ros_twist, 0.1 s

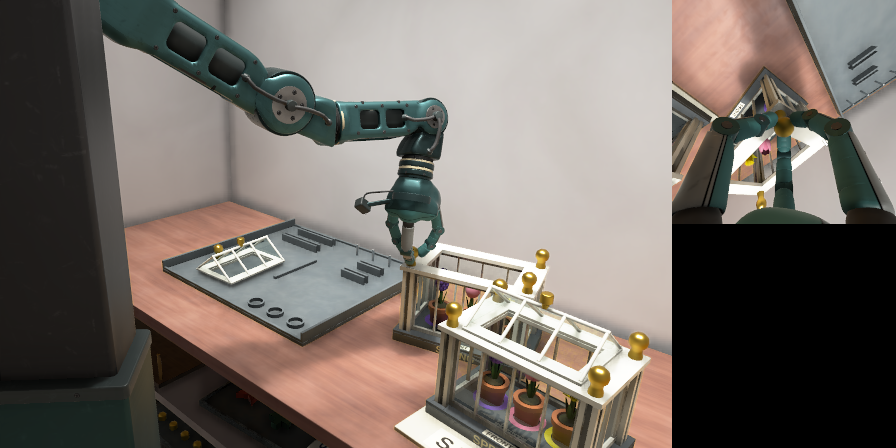R 275 -508 183, 27 -10 -96, 88 -38 29, 18, tips 0 -17 151, 15 8 152, -16 9 152. Base. Camera -649 -270 573, 94 -10 -34, -10 -100 2

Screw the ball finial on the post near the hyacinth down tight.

twist: {linear: {x: -0.006, y: -0.004, z: 0.000}, angular: {x: -0.01, y: 0.08, z: -1.55}}
gripper: {position: 0.003}
thumb: {thumb_x: 0.000, thumb_y: 0.000, thumb_z: 0.000}
index: {index_x: 0.000, index_y: 0.000, index_z: 0.000}
middle: {middle_x: 0.000, middle_y: 0.000, middle_z: 0.000}
cmd_vel: {linear: {x: 0.000, y: 0.000}, angular: {z: 0.00}}
